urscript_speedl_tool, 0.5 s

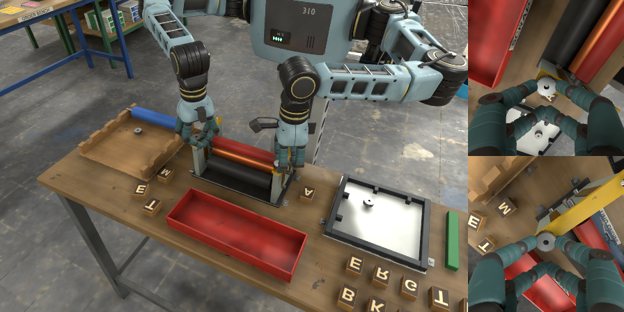R -95 509 618, 0 100 0, 89 0 45, 18, tips 19 -17 129, 19 17 130, -19 5 126, -19 -4 126. L 121 510 532, 0 100 0, -2 0 100, 18, tips 19 18 129, 19 -17 130, -19 -5 126, -19 4 126. Base. Camera 1469, -1 67 74, 100 1 0

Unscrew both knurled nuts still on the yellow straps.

speedl(in_tool([0.018, 0.032, 0.000, -0.01, 0.00, -2.06]), a=5) # right
rq_move(248) # right
set_thumb([0.000, 0.000, 0.000]) # right
set_index([0.000, 0.000, 0.000]) # right
set_middle([0.000, 0.000, 0.000]) # right
set_ring([0.000, 0.000, 0.000]) # right
speedl(in_tool([0.019, 0.033, 0.000, 0.00, 0.00, -2.15]), a=5) # left
rq_move(247) # left
set_thumb([0.000, 0.000, 0.000]) # left
set_index([0.000, 0.000, 0.000]) # left
set_middle([0.000, 0.000, 0.000]) # left
set_ring([0.000, 0.000, 0.000]) # left
set_base([0.000, 0.000, 0.000])
